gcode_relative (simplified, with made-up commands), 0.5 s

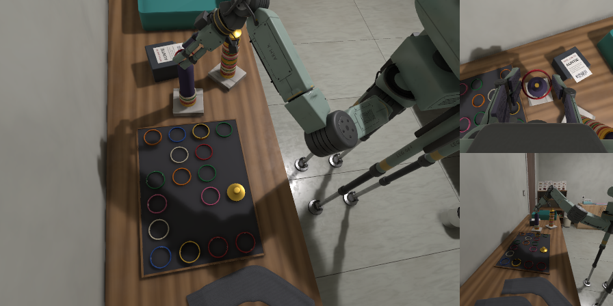R 837 -201 255, 63 -19 -76, -35 -94 -5, 59. Base. Camera 881 383 841, -17 -39 -91, -98 20 9

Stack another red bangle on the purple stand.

G91 G1 X0.2 Y0.5 Z-29.6 A-0.3 B-0.4 C0.0 S55.8
